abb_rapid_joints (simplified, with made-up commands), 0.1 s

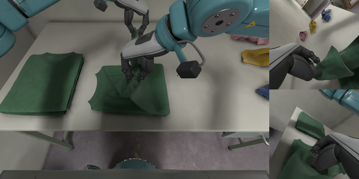R joints 101 33 -77 128 -99 69 -148, 379 -8 1018, -1 -1 -100, 42 91 -1, 2, tips 18 42 123, 25 59 125, 5 59 125. L joints 100 17 -77 72 96 -66 -25, 589 -7 1018, 9 0 -100, -24 97 -2, 2, tips 19 -39 124, 29 -54 125, 5 -57 124. Torso joints 251. Base. Head 0 57. Camera 161 -1 1291, 54 0 -84, 0 -100 0
T_ROB_R: MoveAbsJ [101.3,32.9,-76.8,127.9,-99.3,69.1,-147.7], v10, fine, tool0;
T_ROB_R: g_MoveTo 2.0;
T_ROB_R: Set_thumb [17.5,41.6,122.7];
T_ROB_R: Set_index [24.5,58.5,125.3];
T_ROB_R: Set_middle [4.9,58.8,125.0];
T_ROB_L: MoveAbsJ [99.7,17.1,-76.6,71.7,96.3,-65.6,-24.9], v10, fine, tool0;
T_ROB_L: g_MoveTo 1.5;
T_ROB_L: Set_thumb [18.6,-39.0,123.5];
T_ROB_L: Set_index [29.1,-53.8,124.7];
T_ROB_L: Set_middle [5.2,-57.1,124.4];
Set_torso [250.7];
Set_base [0.0,0.0,0.0];
Set_head [0.0,57.2];

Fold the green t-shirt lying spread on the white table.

T_ROB_R: MoveAbsJ [100.9,29.1,-78.7,125.3,-100.7,69.9,-146.8], v200, fine, tool0;
T_ROB_R: g_MoveTo 0.0;
T_ROB_R: Set_thumb [19.4,67.1,110.2];
T_ROB_R: Set_index [20.0,38.3,116.1];
T_ROB_R: Set_middle [5.0,48.0,120.0];
T_ROB_L: MoveAbsJ [97.1,20.2,-75.7,74.0,96.4,-63.6,-27.2], v150, fine, tool0;
T_ROB_L: g_MoveTo 0.0;
T_ROB_L: Set_thumb [19.7,-68.5,109.2];
T_ROB_L: Set_index [19.4,-36.9,116.4];
T_ROB_L: Set_middle [5.1,-48.0,119.9];
